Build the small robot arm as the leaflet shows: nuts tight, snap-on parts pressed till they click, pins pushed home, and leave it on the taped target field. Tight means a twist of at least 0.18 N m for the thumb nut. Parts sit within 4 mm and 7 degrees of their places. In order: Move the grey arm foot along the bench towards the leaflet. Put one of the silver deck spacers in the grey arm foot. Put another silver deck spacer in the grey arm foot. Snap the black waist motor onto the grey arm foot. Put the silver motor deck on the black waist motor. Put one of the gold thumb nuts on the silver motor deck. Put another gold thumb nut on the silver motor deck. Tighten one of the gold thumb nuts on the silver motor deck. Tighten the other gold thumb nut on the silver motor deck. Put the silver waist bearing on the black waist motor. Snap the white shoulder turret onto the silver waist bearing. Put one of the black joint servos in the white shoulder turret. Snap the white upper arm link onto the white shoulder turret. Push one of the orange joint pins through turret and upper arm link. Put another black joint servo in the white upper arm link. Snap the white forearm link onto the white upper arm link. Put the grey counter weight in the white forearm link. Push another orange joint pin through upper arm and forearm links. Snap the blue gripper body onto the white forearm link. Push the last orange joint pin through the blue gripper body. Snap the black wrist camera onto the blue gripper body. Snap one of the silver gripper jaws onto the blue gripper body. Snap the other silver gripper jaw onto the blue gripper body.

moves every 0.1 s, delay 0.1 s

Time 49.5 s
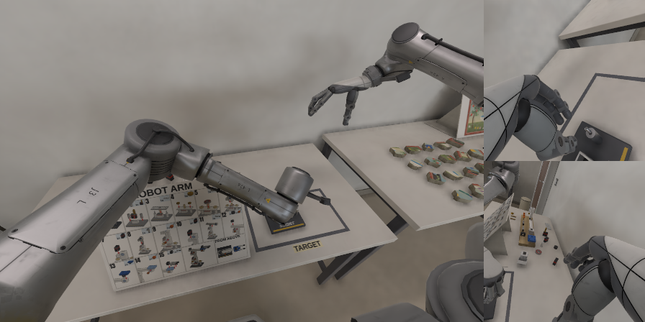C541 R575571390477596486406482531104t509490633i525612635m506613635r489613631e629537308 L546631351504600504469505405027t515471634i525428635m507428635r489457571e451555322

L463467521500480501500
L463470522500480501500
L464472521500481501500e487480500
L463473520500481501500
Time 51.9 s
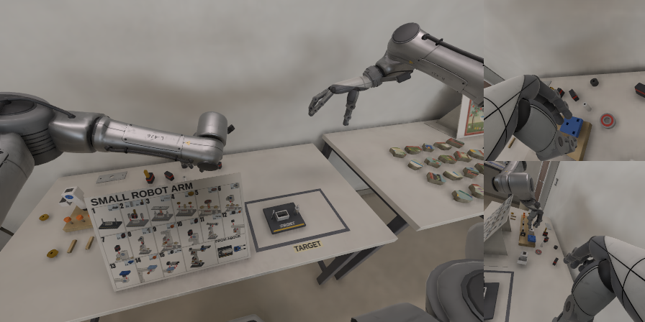C541 R575571390477596486406483531104t509490633i525612635m506613635r489613631e630537308 L458608368497600503584504447027t515471634i525428635m507428635r489457571e403539315

hold
L499499499500499500500
B503507492
L499499499500500500500 B509520477
L498499499 B516533459
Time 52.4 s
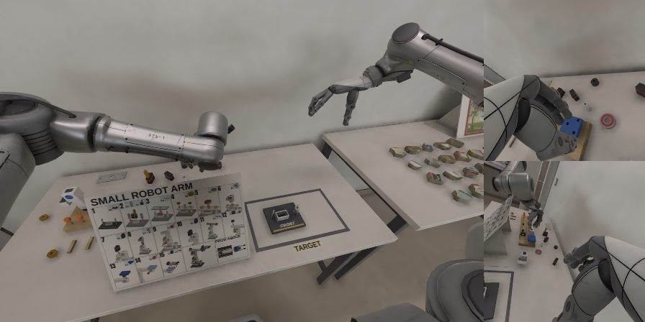C541 R575571390477596486406482531104t509490633i525612635m506613635r489613631e629537308 L458608368497600503585504447027t515471634i525428635m507428635r489457571e402539315

B521541450
B521542450
B517535459
B510521475
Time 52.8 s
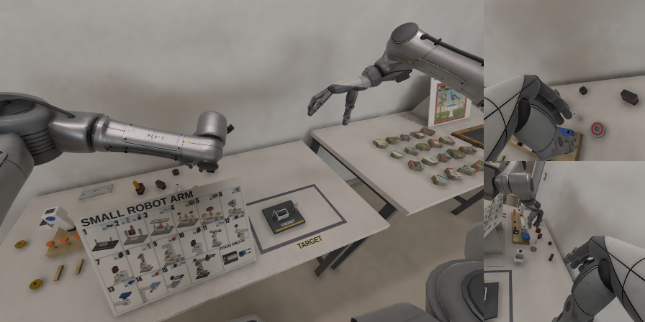C541 R575571390478596486406483531104t509490633i525612635m506613635r489613631e630537308 L458608368497600503585504447027t515471634i525428635m507428635r489457571e403539315

hold
hold
hold
hold
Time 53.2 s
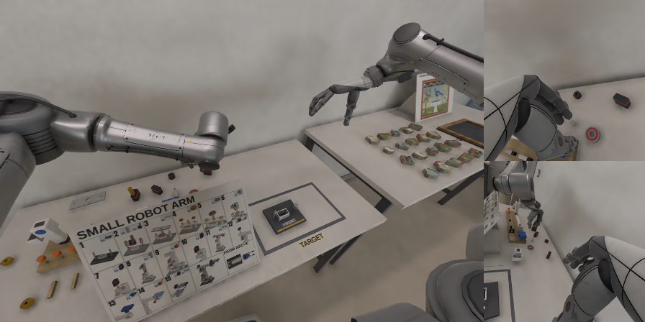C541 R575571390477596486406482531104t509490633i525612635m506613635r489613631e630537308 L458608368497600503585504447027t515471634i525428635m507428635r489457571e403538315

hold
hold
hold
hold
